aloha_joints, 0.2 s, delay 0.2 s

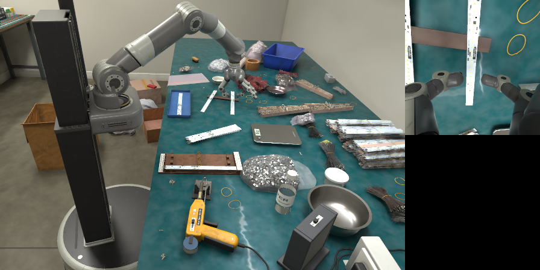R joints -9 54 20 72 -39 62 41, 714 241 48, 8 0 -100, 91 -41 7, 30, tips 0 -28 158, 30 125 157, 0 26 160, -30 124 157. Torso joints 671. Base. Camera 40 -1093 727, 30 79 -54, 95 -32 5
[-0.164, 0.939, 0.341, 1.259, -0.675, 1.090, 0.707, 0.20, 0.000, -0.028, 0.158, 0.030, 0.125, 0.157, 0.000, 0.026, 0.160, -0.030, 0.124, 0.157, 0.671, 0.000, 0.000, 0.000]

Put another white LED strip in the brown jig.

[-0.163, 0.983, 0.332, 1.278, -0.663, 0.999, 0.747, 0.16, 0.000, -0.026, 0.158, 0.030, 0.122, 0.159, 0.000, 0.024, 0.159, -0.030, 0.122, 0.159, 0.671, 0.000, 0.000, 0.000]
